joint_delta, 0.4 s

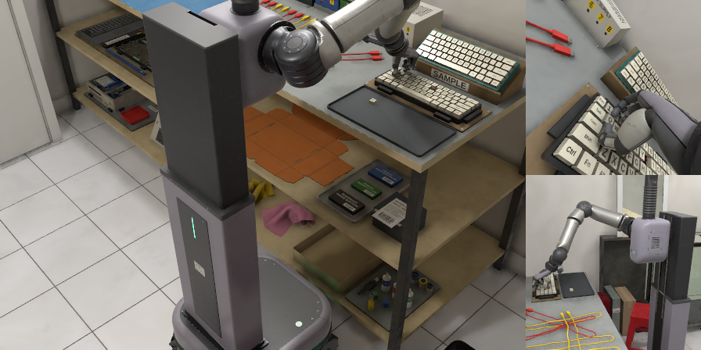R joints 115 15 32 93 -117 -35 102, 578 -60 29, 0 0 -100, 100 -6 0, 8, tips 15 24 90, 15 52 92, 5 38 53, -8 36 47. Torso joints 791. Base. Camera -784 -1043 976, 50 60 -62, 75 -66 -4

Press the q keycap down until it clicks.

R501505505503502496494501t500500500i499503501m500500501r500500500 T501 B500500500
